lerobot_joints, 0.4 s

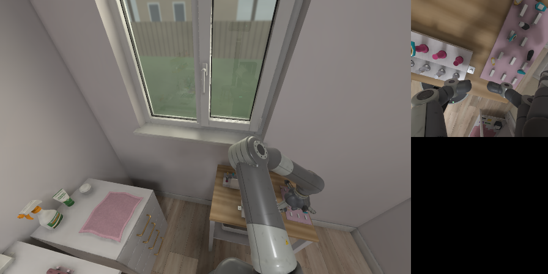R joints -35 60 -63 116 54 62 -21, 527 -133 79, 2 -4 -100, 44 -90 4, 30, tips 0 -28 157, 30 125 157, 0 25 160, -30 122 159. Torso joints 770. Base. Camera 21 187 892, 74 28 -62, 35 -94 0
{"j1.pos": -35.0, "j2.pos": 60.4, "j3.pos": -62.9, "j4.pos": 116.2, "j5.pos": 54.5, "j6.pos": 61.5, "j7.pos": -20.7, "grip.pos": 20, "thumb_x.pos": 0.0, "thumb_y.pos": -27.8, "thumb_z.pos": 157.5, "index_x.pos": 30.3, "index_y.pos": 124.7, "index_z.pos": 156.9, "middle_x.pos": 0.0, "middle_y.pos": 25.3, "middle_z.pos": 160.0, "ring_x.pos": -30.3, "ring_y.pos": 122.4, "ring_z.pos": 159.1, "t1.pos": 769.6, "forward.pos": 0.0, "left.pos": 0.0, "turn_left.pos": 0.0}

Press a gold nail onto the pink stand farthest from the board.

{"j1.pos": -31.9, "j2.pos": 67.9, "j3.pos": -65.2, "j4.pos": 107.1, "j5.pos": 53.7, "j6.pos": 68.3, "j7.pos": -0.2, "grip.pos": 19, "thumb_x.pos": 0.0, "thumb_y.pos": -27.7, "thumb_z.pos": 157.5, "index_x.pos": 30.3, "index_y.pos": 124.3, "index_z.pos": 157.8, "middle_x.pos": 0.0, "middle_y.pos": 25.6, "middle_z.pos": 159.9, "ring_x.pos": -30.3, "ring_y.pos": 125.6, "ring_z.pos": 155.9, "t1.pos": 768.8, "forward.pos": 0.1, "left.pos": 0.0, "turn_left.pos": 0.0}
